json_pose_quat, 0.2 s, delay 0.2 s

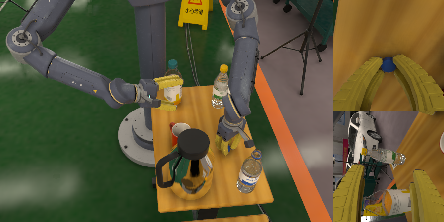R 537 -81 932, 1 94 -33, 22 -33 -92, 88. L 739 42 777, 0 0 -100, 27 -96 0, 19. Camera 1293 -417 1731, -63 24 -74, 37 93 -1
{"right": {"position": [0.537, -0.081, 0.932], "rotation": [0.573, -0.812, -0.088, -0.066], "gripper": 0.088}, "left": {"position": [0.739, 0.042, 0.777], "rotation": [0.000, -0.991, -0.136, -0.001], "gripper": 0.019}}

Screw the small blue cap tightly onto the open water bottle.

{"right": {"position": [0.563, -0.067, 0.927], "rotation": [0.551, -0.830, 0.081, -0.018], "gripper": 0.087}, "left": {"position": [0.748, 0.048, 0.816], "rotation": [0.001, -0.948, -0.319, -0.002], "gripper": 0.016}}
